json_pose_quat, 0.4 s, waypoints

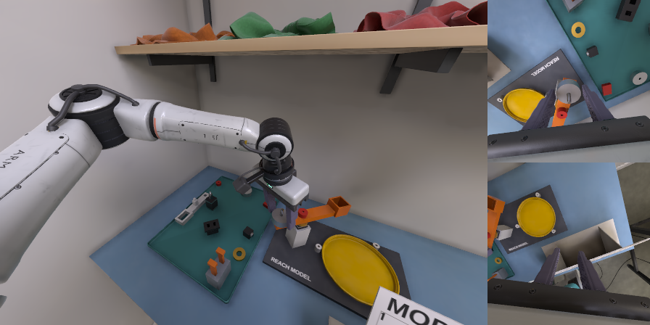R 335 -299 323, 0 0 -100, -65 -76 1, 40. L 478 27 159, 20 -14 -97, 57 82 0, 60. Base. Camera 155 29 530, 80 27 -54, 32 -95 0
{"right": {"position": [0.335, -0.299, 0.323], "rotation": [0.003, 0.939, -0.344, -0.001], "gripper": 0.040}, "left": {"position": [0.478, 0.027, 0.159], "rotation": [0.119, 0.296, 0.947, -0.036], "gripper": 0.060}, "base": [0.000, 0.000, 0.000]}

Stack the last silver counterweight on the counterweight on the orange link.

{"right": {"position": [0.334, -0.299, 0.323]}, "left": {"position": [0.483, 0.028, 0.193], "rotation": [0.120, 0.293, 0.948, -0.035]}}
